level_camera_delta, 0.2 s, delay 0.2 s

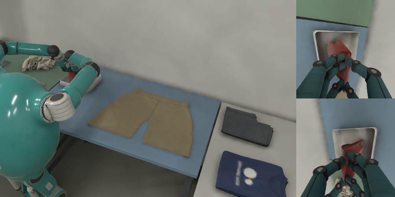R -345 1148 1787, 13 80 59, -28 60 -75, 0, tips 0 -7 146, 12 8 146, -12 6 148. L -420 1152 1819, 29 80 52, 28 -59 75, 0, tips 0 10 144, 12 -7 145, -12 -3 146. Base. Camera 2093, 5 60 80, 100 -9 0

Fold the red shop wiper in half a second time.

R500500500t500514493i500492496m500487494 L500500500t500489495i500507497m500509496 B500500500
